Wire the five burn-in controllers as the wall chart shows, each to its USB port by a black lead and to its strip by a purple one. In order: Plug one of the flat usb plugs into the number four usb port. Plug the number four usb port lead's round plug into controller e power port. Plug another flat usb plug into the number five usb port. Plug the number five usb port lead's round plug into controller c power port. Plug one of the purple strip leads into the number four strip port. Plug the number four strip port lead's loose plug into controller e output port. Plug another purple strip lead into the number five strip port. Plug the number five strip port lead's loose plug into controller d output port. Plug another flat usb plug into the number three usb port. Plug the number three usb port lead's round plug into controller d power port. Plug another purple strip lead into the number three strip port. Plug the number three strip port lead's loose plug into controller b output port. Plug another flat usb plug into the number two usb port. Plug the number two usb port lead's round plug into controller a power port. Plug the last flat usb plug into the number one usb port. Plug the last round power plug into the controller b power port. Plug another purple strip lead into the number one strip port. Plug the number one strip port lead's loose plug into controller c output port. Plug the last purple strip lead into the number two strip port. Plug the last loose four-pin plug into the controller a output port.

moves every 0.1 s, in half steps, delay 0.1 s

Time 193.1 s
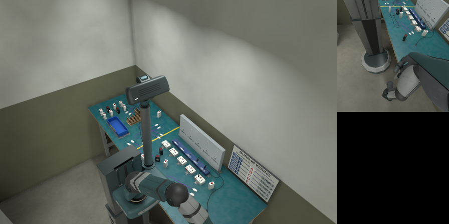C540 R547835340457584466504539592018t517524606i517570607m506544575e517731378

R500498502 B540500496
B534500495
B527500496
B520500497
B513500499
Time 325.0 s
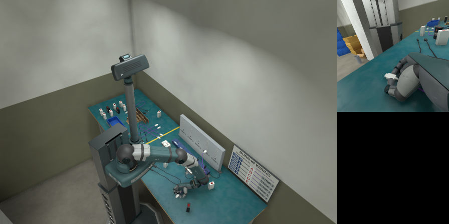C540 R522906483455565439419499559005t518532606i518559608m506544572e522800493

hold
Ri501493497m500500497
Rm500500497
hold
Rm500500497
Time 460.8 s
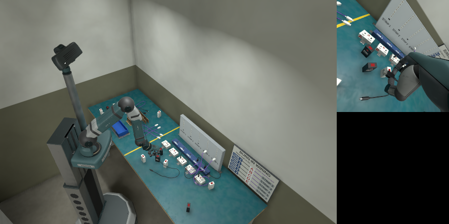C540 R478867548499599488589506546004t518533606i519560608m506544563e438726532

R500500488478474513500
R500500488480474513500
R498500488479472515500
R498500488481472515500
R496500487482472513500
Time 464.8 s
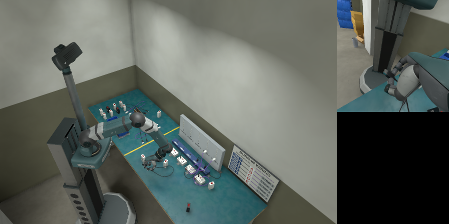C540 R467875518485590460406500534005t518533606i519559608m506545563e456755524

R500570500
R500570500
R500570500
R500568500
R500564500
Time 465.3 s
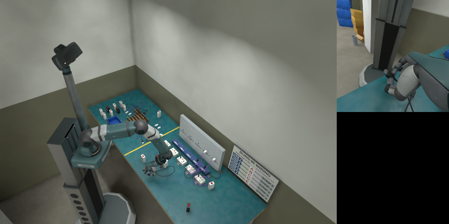C540 R467893518485590460406500534005t518533606i519559608m506545563e459771525

R500556500
R500544500
R500534500500500500500
R500526500496504501500
R500518500491508505500
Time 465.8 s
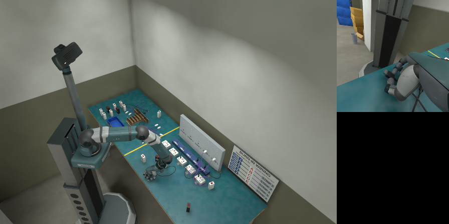C540 R467905518484590459406500535005t518533606i519559608m506545563e460783525

R500510500484512510500
R502506500478518513500
R502504500473520514500
R502504502471520514500
R500504502471518514500
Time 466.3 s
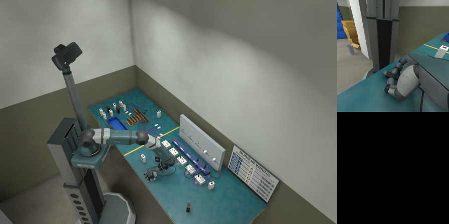C540 R467906518468578446413498549005t518533607i519559607m506545563e458797525

R500504500473516514500
R500504500478514511500
R500504500485510508500
R500504500491504505500
hold
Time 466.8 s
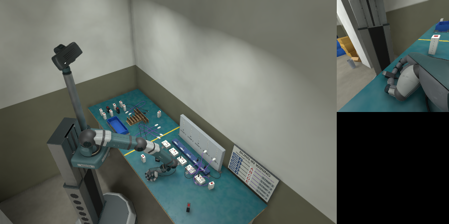C540 R467906517456565438419500558005t518533606i519559607m506545563e454810525

hold
hold
Rt500502499i500496498
Rt500501500i500499500
Rt500498500i500502500
Rt500496500i500503500
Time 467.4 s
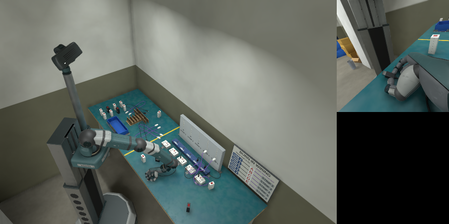C540 R467906517456565438419500558005t518533607i519560608m506545563e454810524

R498502500
hold
hold
hold
hold
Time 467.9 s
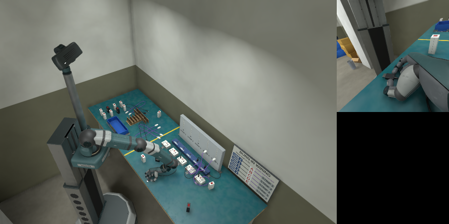C540 R467906517455565438419500558010t518529606i519562607m506545563e454810524

hold
R500496502t499494501i499507500m500499503
R500490502m500499504
R500486500t499496500i499506500m500498509
R498486500i499503500m500499508
R494490499
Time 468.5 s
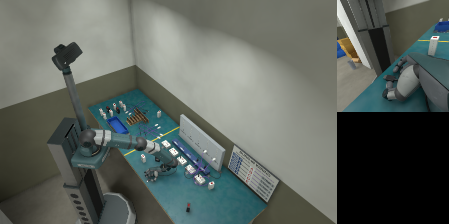C540 R467903517456564438419500558018t517524607i518569607m506543571e455807525

R492498499m500501503
R494506499
R498510500m500500501
R500514500
R498514500
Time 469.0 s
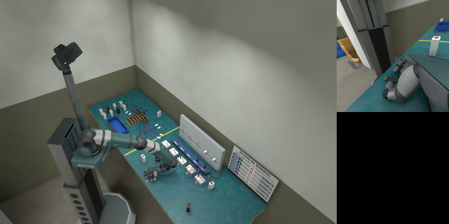C540 R465905517456564438419500558019t517524607i517570607m506544574e455807525

hold
R500504500
hold
hold
Rt500505500i500495501
hold
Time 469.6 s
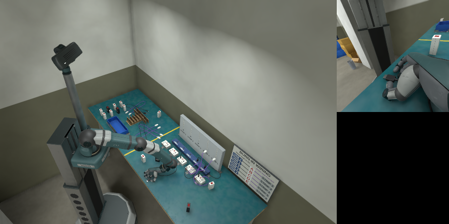C540 R466905517456565438418500558018t517524607i517570607m506544574e455808525

Ri500495500
Ri501495500
Ri501495500
Rt500502500i501495500
Rt500503500i500495500
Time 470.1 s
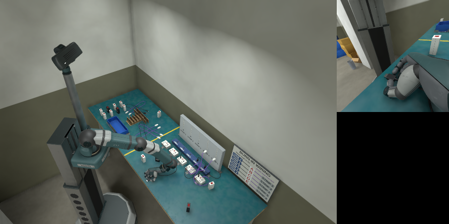C540 R466905517456565438418499558009t518529607i518562608m506544574e455808525

Rt500504500i500495500
Rt500501500i500499500
Rt500501498i501498498m500500499
Rt500504497i501494497m500500497
Rt500506497i501493497
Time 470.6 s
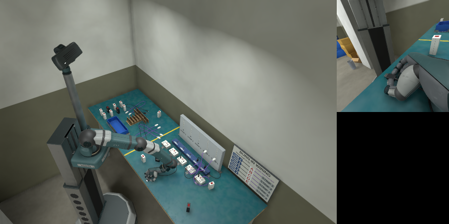C540 R466905517456565438418500558006t518531606i519559608m506544574e455809525

Rm500500497
Ri501493497m500500497
Rt500505498m500500497
Rm500500497
hold
Rm500500497
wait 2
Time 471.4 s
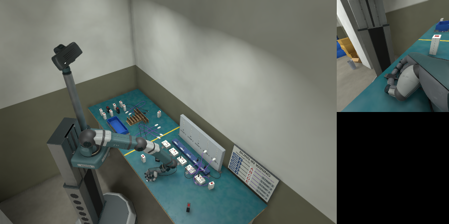C540 R466905517456565438418500558005t518532606i518559608m506545568e455809525

R498502500m500500497
R498500500
R498496500
Rt500505497m500500497
Rt500504498i501494497
Rt500502499i501495498m500500499
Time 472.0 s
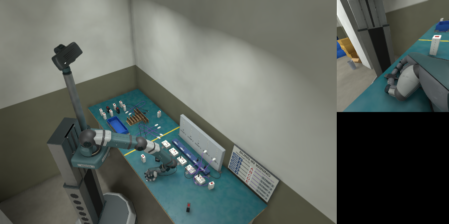C540 R465905517456564438419500558005t518533606i518559609m506545565e455807525

Rm500499501
R502498500t500503498i501494497m500499503
R500492500t501507497i502490495
R500484500t501512494i503486492m500500501
R500478500t501513493i503485491m500500499
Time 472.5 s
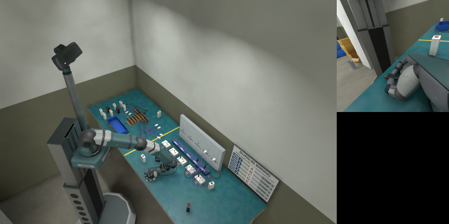C540 R465904517456564438419500558004t518533606i518559609m506544566e456805525

R500474498m500501498
R500478498m500501498
R500482500m500501498
hold
R500496500
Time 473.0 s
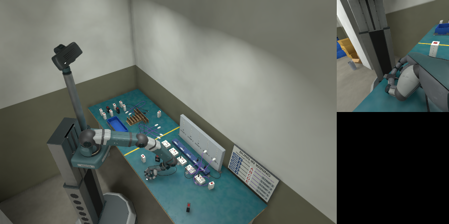C540 R465898517456564438418500558004t517533606i520559609m506545563e457799525

hold
hold
R500490498501500496500
R500480500501500492500
R500460500503500484500t502515492i502484490
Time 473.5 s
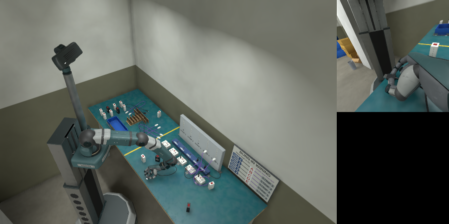C540 R465897517457566438419502558004t517533606i520559609m506545563e458794525

R498444500504500476500t502513493i502485491
R496428497505500468500t502515492i502484490
R496420497506500466500t502518490i504481487
R499420496506502466500t502520488i505479485
R503426494501506468500t503523486i505477483
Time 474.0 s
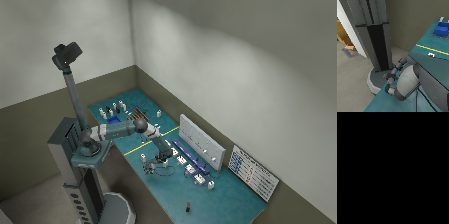C540 R465879518477577441422521559004t517533607i519559609m506545563e457759525

R511436494497512471500t503525483i505475480
R519446495494518477500t504527481i507473478
R527456494489524480500
R532464493486530484500
R534468493486530484500t503526482i506474479
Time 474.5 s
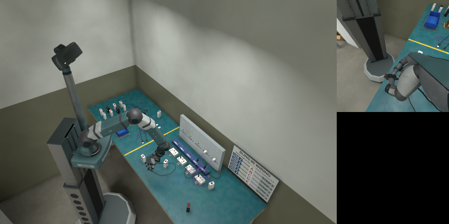C540 R471866516483577439440541569004t518533607i518559609m506545563e451742522

R534466493488530484500t502522485i505477482m500500498
R532466493488532484500t502518489i505480486
R534466493488532484500t501514492i503483489
R534468493490532486500t501513492i503484490
R534466491490532486500m500500501
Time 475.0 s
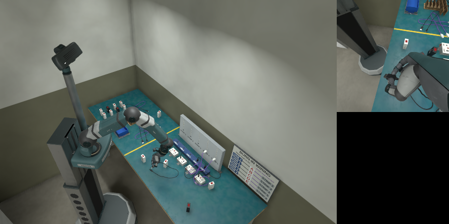C540 R480857514476573437469556577004t518533607i518559610m506545561e448736519

R532468491490532484500
R534466491490532484500
R532466491492532485500
R532466491492534485500
R532468489492534487500
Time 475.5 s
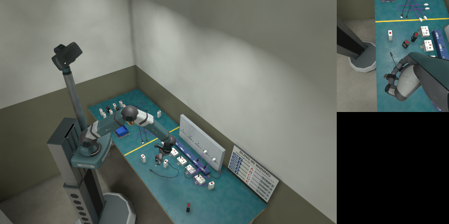C540 R488848512467573440500564577004t518533607i518559610m506545562e445731516

R532466489494534487500
R532466489494532485500
R532466489494532485500
R533466487496534485500
R531468487496534487500
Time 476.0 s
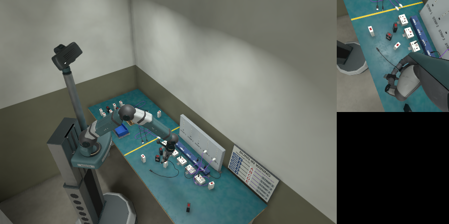C540 R496839509459575448532566569004t518533607i518559610m506545562e442727513

R531466487496534487500
R531466487498534486500
R531466485498534486500t500513493
R531466485498534486500
R531466485500534486500
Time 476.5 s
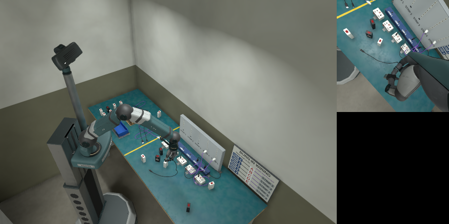C540 R504830506454579460559561553004t517533607i518559610m506545562e439723510

R529466485500534486500
R529466486500534486500
R527464486500534486500
R518464487502534486500
R512462490502534486500
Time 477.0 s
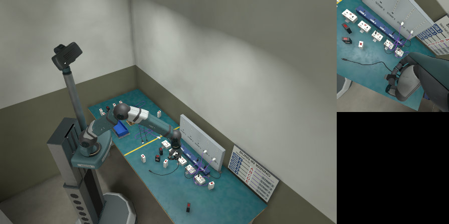C540 R511822502454585476579552531004t516533607i518559610m506545562e436720507

R505460495503534484500
R501460496505534485500
R499460496505534485500
R499460496507532485500
R499458496507532485500
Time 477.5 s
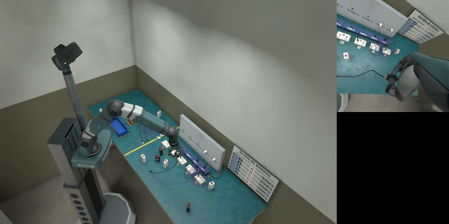C540 R512811502461592493592539506004t516533607i518559610m506545562e427712507

R497458495507532485500
R496458497509532485500
R496460497509532485500
R498460498511532486500
R499458496511532486500
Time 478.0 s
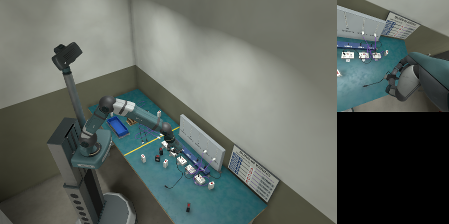C540 R512801502475596510594527481004t516533607i518559610m506545562e417705507

R497458495511532484500
R494460497513532484500
R496460497513530484500
R497460495513530484500
R497460495515530484500
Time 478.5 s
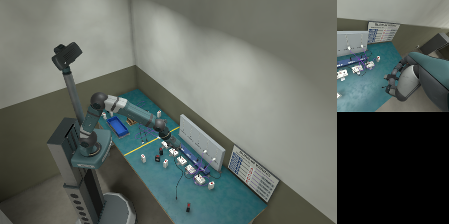C540 R512790502494597525589517457004t516533606i518559610m506545562e406701507

R496460497515530484500
R494460497515528482500
R494460497515528482500
R496460497517528483500
R496460497519528483500
